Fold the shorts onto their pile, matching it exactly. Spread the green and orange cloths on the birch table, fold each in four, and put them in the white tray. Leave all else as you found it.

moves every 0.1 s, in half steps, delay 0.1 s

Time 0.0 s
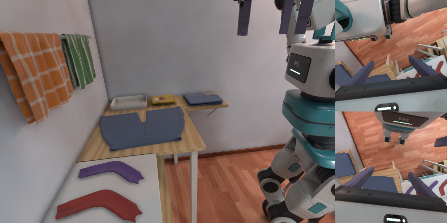C523 R583501455500600500474500403128e644464487 L600501399500600500474500403128e619470336

hold
B500500497
B500500489
B500500478
R500500502 B500500468
L500500502 B500500458
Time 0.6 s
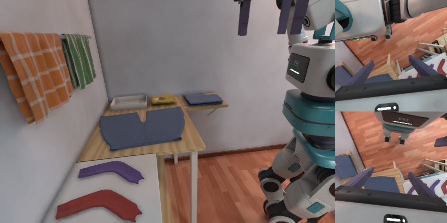C523 R585501459500600500470500405128e646464488 L599501402500600500469500405128e616470338

B500500449
B500500442
R502500502 L500500502 B500500436
B500500430
B500500426
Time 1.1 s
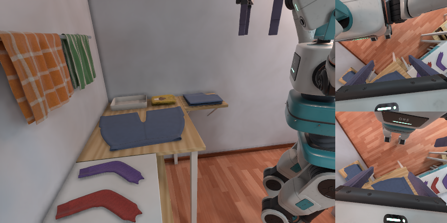C523 R594501477500600500450500414128e660464492 L595501419500600499449500414128e599470351

B500500424
B500500423
R500500500 B500500424
B500500426
B500500430
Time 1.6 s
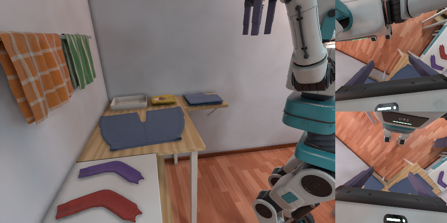C523 R613501497500600500427500432128e680464492 L597501441500600499426500432128e581470375

B500500436
B500500443
B500500450
B500500459
B500500468
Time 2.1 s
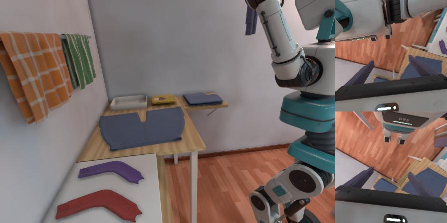C523 R631501509500600500413500450128e696464488 L603501458500600499413500451128e572470398

R498500498 B500500479
L498500498 B500500490
B503500497
R498500500 B512500500
B524500501
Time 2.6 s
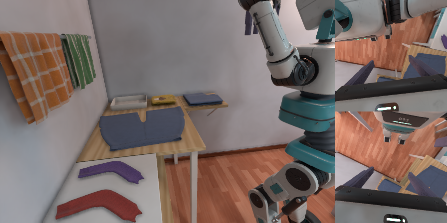C523 R635501511500600500411500455128e700464487 L604501462500600500410500455128e570470406

B536500500
B546500500
B554500500
B559500500
B562500500
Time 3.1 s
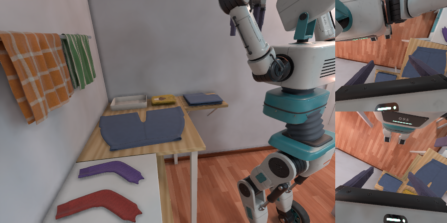C523 R624501533500600500411500455128e690464506 L593501483500600500411500455128e560470424

B563500500
B561500500
B557500500
B550500500
B542500500
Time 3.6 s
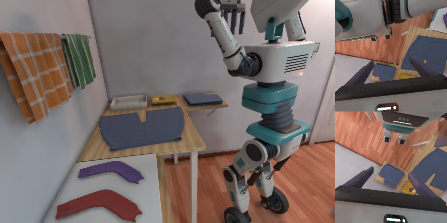C523 R609501563500600500411500455128e675464536 L578501514500600499411500455128e545470455

B532500500
B521500500
B509500501
B503500503
B503500509
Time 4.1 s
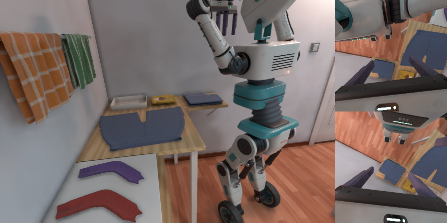C523 R603501575500600500411500455128e668464550 L572501525500600499411500455128e538470469

B506500517
B509500526
L498500500 B512500533
R498500498 B515501540
B518501547
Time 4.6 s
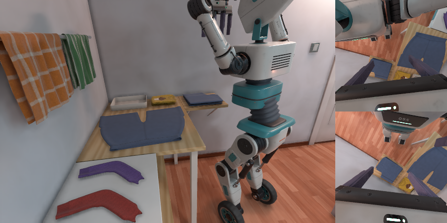C523 R593501574500600500415500447128e661464556 L567501522500600500415500447128e538470464

B520501554
B521501559
B523501564
L500500498 B525501569
B526502573
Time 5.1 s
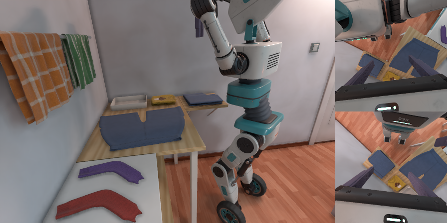C523 R568501572500600500429500429128e640464568 L555501515500600500429500429128e539470452

B527502575
B528502578
B529502580
B529502581
B529503580
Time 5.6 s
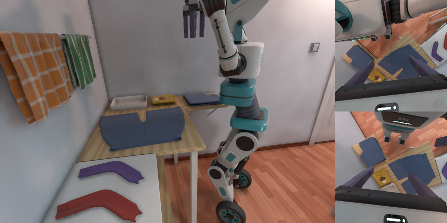C523 R537501559500600500454500411128e607464577 L542501501500600500454500411128e545470437

B528503580
B528502579
B527501576
B526502573
B525502570
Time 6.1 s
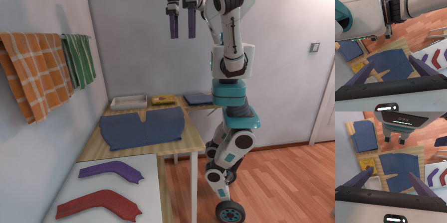C523 R511501538500600500483500402128e572464576 L533501484500600500482500402128e556470424

B524501565
B522501560
B519501555
B517501548
B515501541
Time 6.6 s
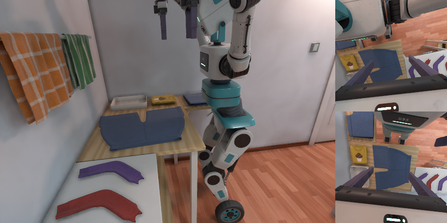C523 R496501517500600500506500400128e546464567 L530501469500600500506500400128e567470416

B513500535
B510500528
B507500520
B504500511
R500500502 L500500502
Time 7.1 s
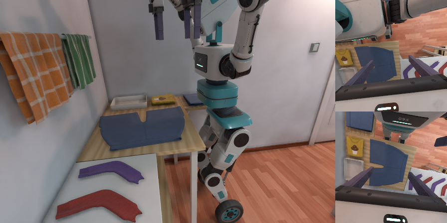C523 R491501506500600500517500402128e533464561 L530501462500600500517500401128e574470413

R500500504
hold
hold
hold
hold
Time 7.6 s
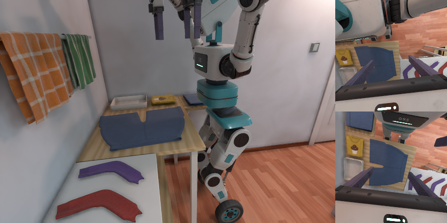C523 R491501506500600500518500402128e533464561 L530501462500600500517500402128e574470413

hold
R500500498
R502504492496500498500
R503510482492502494500
R505516470488504491500
R508520456481504487500
R515522445477506481500
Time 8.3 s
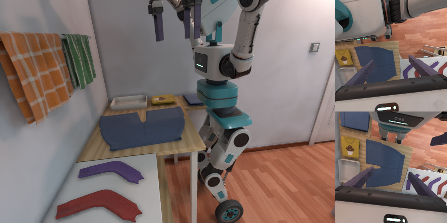C523 R492503502504600494516494401128e531465561 L530501462500600500517500402128e574470413

R521522435473510475500
R527518425469514469500
R534508416464518464500e453524524
R540494412462522456500e447530528
R544478412461526446500e445534529
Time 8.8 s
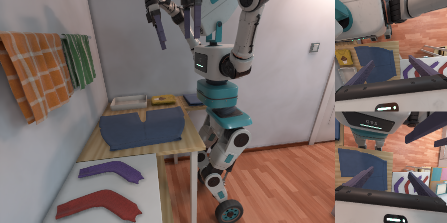C523 R499508483526590466499465406128e521469565 L530501462500600500517500402128e574470413

R544460414463530436500e445538529
R538438420465532426500e443546533
R525418429466536415500e442552535
R505402444472538405500e444558539
R480390461477536395500e444566539
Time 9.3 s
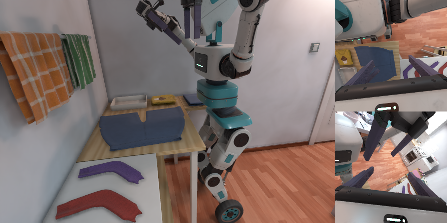C523 R509495460556545430446456429128e506480572 L530501462500600500517500402128e574470413

R451386478483532387500e448572540
R422394496486530378500e452578544
R393410515490524370500e458584548
R369436532494518366500e464588548
R356470543498512362500e470590547
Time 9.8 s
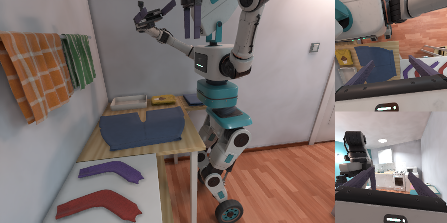C523 R493467455540475412418534454128e493500583 L530501462500600500517500402128e574470413

R350506551500506360500e478592549
R356544557500502362500
R371582558500500366500
R392616553504500376500
R410644546509502387500e508578540
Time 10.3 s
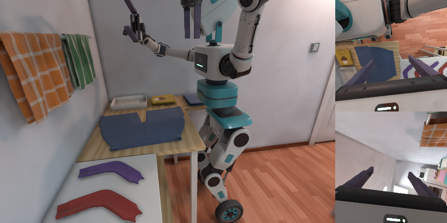C523 R454472469483460410513590458128e488524597 L530501462500600500517500402128e574470413

R426662543515510401500e514562535
R436672547518518413500
R445676557520526421500
R451676568521532427500e517548523
R462668578519536433500e519548523
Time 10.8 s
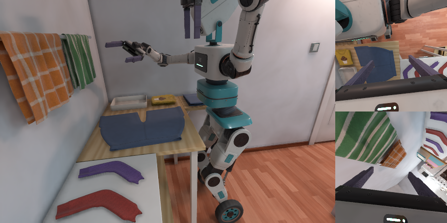C523 R434518483452504412577549460128e492542607 L530501462500600500517500402128e574470413

R474658587517538439500e521542523
R484644593515542443500e521536521
R493634598514544449500e521534517
R501622600512544453500e521530517
R509606600512544459500e521526517
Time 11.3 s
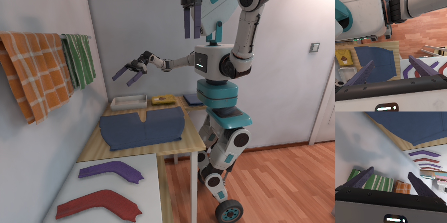C523 R428560508438548437575511435128e498555614 L530501462500600500517500402128e574470413

R515592597512544465500e519522515
R516580591511542469500e517520511
R520566583509538474500e517516511
R521556575509534480500e514514509
R521544567509530484500e512512507
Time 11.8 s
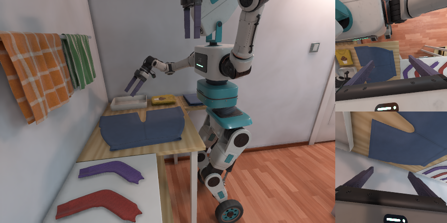C523 R432585534439573468544498410128e504561619 L530501462500600500517500402128e574470413

R519536557507526486500e510510506
R516526545506522490500e508506506
R514520533506516492500e504504504
R509512522504510494500e502504502
R504506510
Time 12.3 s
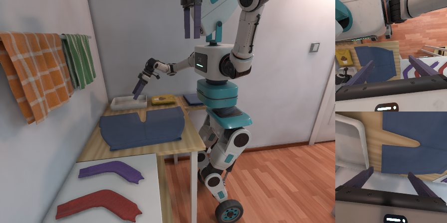C523 R436594549443581487522499402128e507564621 L530501462500600500517500402128e574470413

hold
R500500500
hold
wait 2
L498502502502500500500
L496504506504502498500
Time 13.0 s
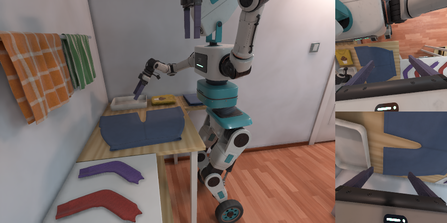C523 R437595550444582489520500402128e507564621 L530501462500600500517500402128e574470413

L494508510508504496500
L491512516510506496500
L489514521514506495500
L487518525518506493500
L485520531522508493500e483512487
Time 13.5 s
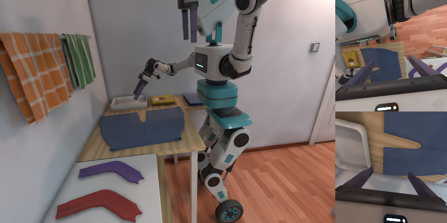C523 R437595550444582488520500402128e507564621 L528504467505599510513509401128e570472411

L484520537526508493500e481514485
L484520541530508491500e473520481
L482520543532508489500e469524481
L480518547535508488500e469526479
L478514551539506488500e469532477
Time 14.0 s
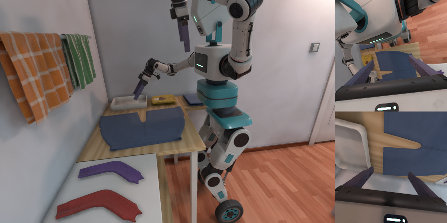C523 R437595550444582488520500402128e507564621 L523510478516592535507534406128e564476407

L476512553541502488500e467536476
L472508553545498486500e469540473
L466504554547496486500
L460500550549492486500
L452496544549486484500
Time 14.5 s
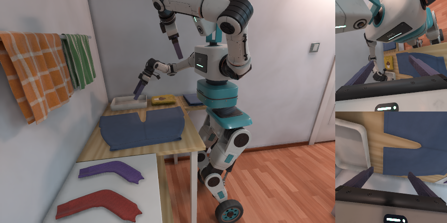C523 R437595550444582488520500402128e507564621 L515512492526567570514569429128e554487400

L442496539549480482500
L431498531549476482500e481556473
L421502520549470480500e487560473
L408512506545464476500e491566470
L398526493541458474500e493570472
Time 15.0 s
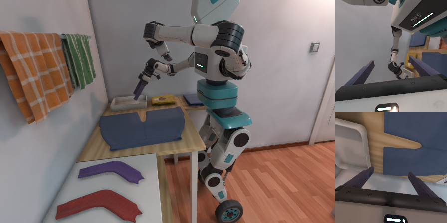C523 R437595550444582488520500402128e507564621 L496512501515523596540588473128e547503393

L389542479537452470500e501572472
L384566465530448467500e503572476
L386594451524444463500e513570475
L393624437516442457500e519572477
L407654428510442451500e521572481
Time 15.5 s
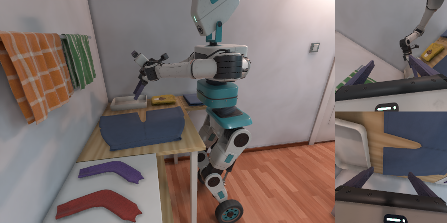C523 R437595550444582488520500402128e507564621 L465531492469496595566571525128e547522386

L424678423505442442500e525564483
L448690424507444428500
L471680435512448417500
L484650453522448415500
L491606470530450421500e496532504
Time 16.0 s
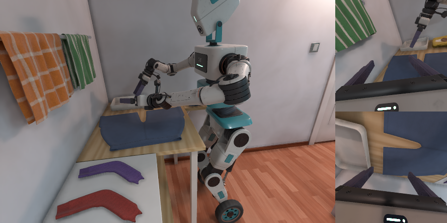C523 R437595550444582488520500402128e507564621 L449579472430524568572517568128e553540382

L491568482535454430500e486520509
L488540491537454442500e480514511
L490526496538454448500e480514511
L490516496540452454500e482516511
R500500500 L490510496542452458500
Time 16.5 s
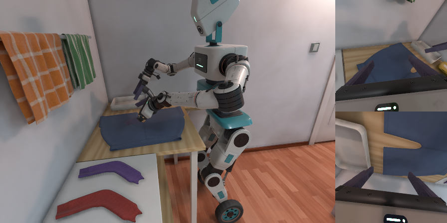C523 R437595550444582489520500402128e507564621 L446594469426547549527454585128e550546384

L492508494542452460500
L494506494542450462500
L496504494540448464500e483514513
L498504494541448468500
L500504490541448470500
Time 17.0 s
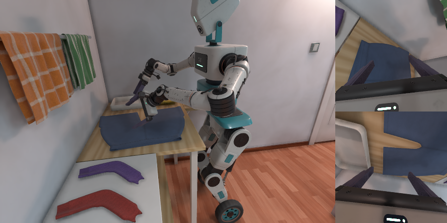C523 R437595550444582488520500402128e507564621 L445596467426558534468425557128e545552388

L504504490541446470500
L504502490541446472500
L506502490539446476500
L509502486537446478500
L511502485537446478500e488510511
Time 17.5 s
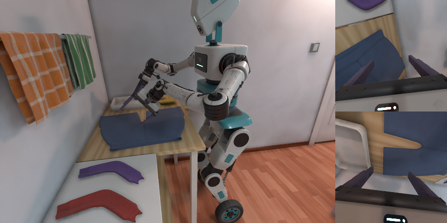C523 R437595550444582488520500402128e507564621 L446597464428566521432427499128e542557392

L511502487535446480500
L511500487533448482500
L513502485531448485500
L515502485531450485500
L517500485529450487500
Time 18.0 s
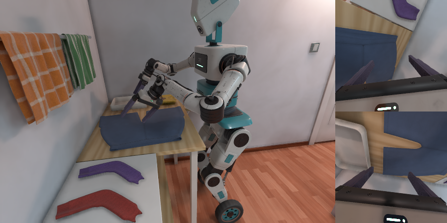C523 R437595550444582488520500402128e507564621 L449597460433574509436449443128e539561395

L517502487527452487500
L517502487526454489500
L517500485522456491500
L517500487520460491500
L517502487520462491500
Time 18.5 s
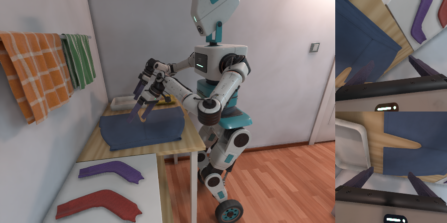C523 R437595550444582488520500402128e507564621 L454597456440580500465473410128e537565398

L517502487518462493500
L516500489516466495500
L516500491514470495500
L514500491512472495500
L512500491512474495500
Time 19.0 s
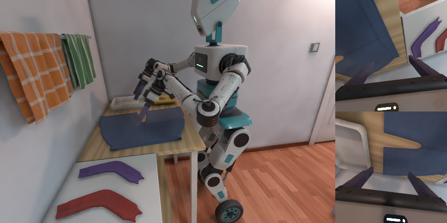C523 R437595550444582488520500402128e507564621 L459598453446584494496490401128e537567400

L512500491510476496500
L512502493508480496500
L508502496506484498500
L506500496504488498500
L504498498504492498500
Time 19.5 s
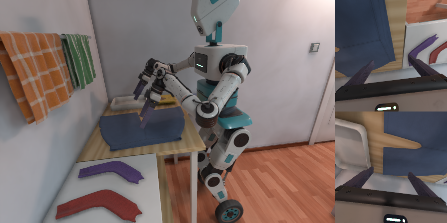C523 R437595550444582488520500402128e507564621 L462598452450586491516498401128e536569402

L504500498502494500500
hold
hold
hold
R480500497500500502493 L484502499500498500493
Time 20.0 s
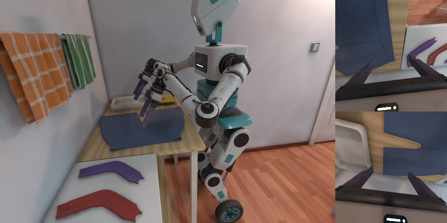C523 R437595550444582488520500402128e507564621 L463598451451586490519500402128e536570402

R458500494500500504486 L468504499500498502486
R448504494498500504500 L460506500500498504500
R446506495498500506480 L460506498498496506493
R442506493498498508500 L458508498498496506500
R438508491498498508493 L456512500498496506494
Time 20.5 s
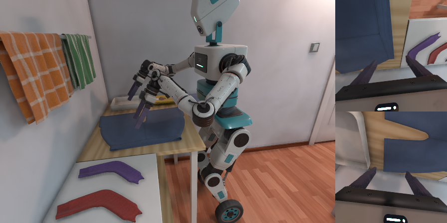C523 R425596548441580488520500402108e504565617 L453599451449585488522500402107e533570405

R438512493498498508500 L454514498498496506500
R438514493498498508493 L454514498498496506493
R438518493498498508500 L456518498498494506500
R438522493498498508493 L456520498498494508493
R440524493498500510500 L458522498498496508500
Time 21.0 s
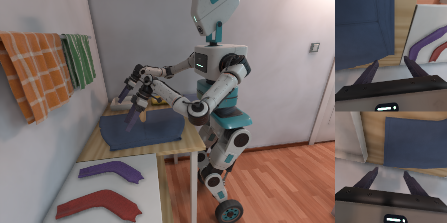C523 R407600546436575485522500403087e501567610 L441604450445582484527499404087e529571410

R442526493498500510493 L460524498498496506493
R444530493498498508500 L460526498498496506500
R444530493498498508493e489502472 L462528498498494508493
R448530492498498510500 L468528497498494508500
R452532494498498510494 L470528495498496506494
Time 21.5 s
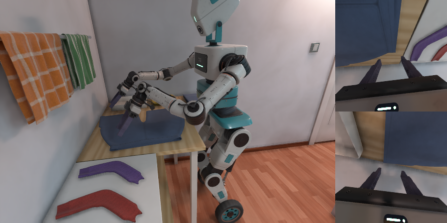C523 R391608544431570483524500403073e497569602 L430611449441578480532499405073e526573416

R456534496498498508500 L472528497500496506500
R456532496498498508493 L474528497500496506493
R460530494498500508500 L478528497498496506500
R466532496498500506493 L480528497498498504493
R470536497 L482530499
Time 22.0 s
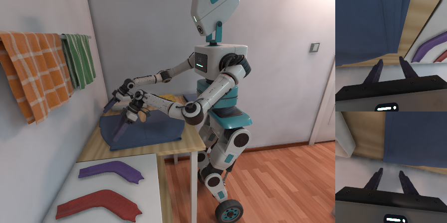C523 R379617542426565481525501403053e495570592 L422619448438575476536500407053e525576420

R474538497500500500493 L486530499500500502493
R478538497500500500500 L490530498
R482534499 L492526498500500500500
R490520500 L494516500
hold
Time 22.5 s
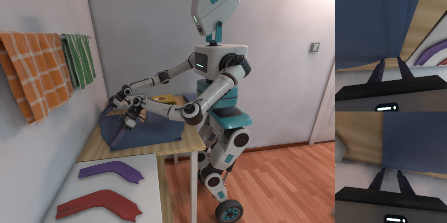C523 R373627542426565481525500403046e492570581 L419627448438575476536500407046e525578424

hold
R502500500
hold
hold
R498504500 L502504500
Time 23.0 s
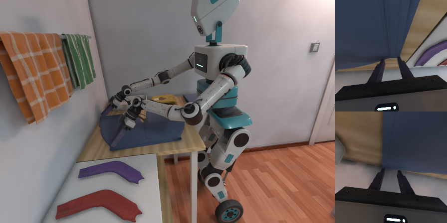C523 R373627542426564481525500403046e492570581 L419627448438575476536500407046e525578424

R498510498 L502508500
R500512498 L502512502
R500512500 L504514502
R500512500 L504512502
R498510498 L502510500
